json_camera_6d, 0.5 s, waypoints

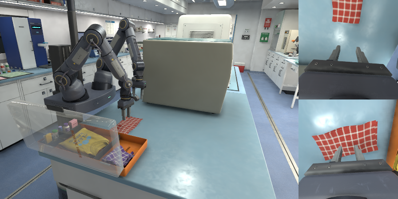R -146 111 1190, -2 94 34, -50 29 -81, 38. L -84 -18 1359, -4 96 28, -93 -14 35, 50. Base. Camera 579, 2 -94 -34
{"right": {"position": [-0.146, 0.111, 1.190], "rotation": [0.863, 0.187, -0.469, -0.505, 0.288, -0.814], "gripper": 0.038}, "left": {"position": [-0.084, -0.018, 1.359], "rotation": [-0.375, 0.245, -0.894, -0.926, -0.142, 0.350], "gripper": 0.050}, "base": [0.000, 0.000, 0.000]}

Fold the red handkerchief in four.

{"right": {"position": [-0.143, 0.115, 1.201], "rotation": [0.922, 0.151, -0.357, -0.387, 0.308, -0.869], "gripper": 0.038}, "left": {"position": [-0.086, -0.021, 1.360], "rotation": [-0.376, 0.247, -0.893, -0.926, -0.142, 0.350], "gripper": 0.050}, "base": [0.000, 0.000, 0.000]}
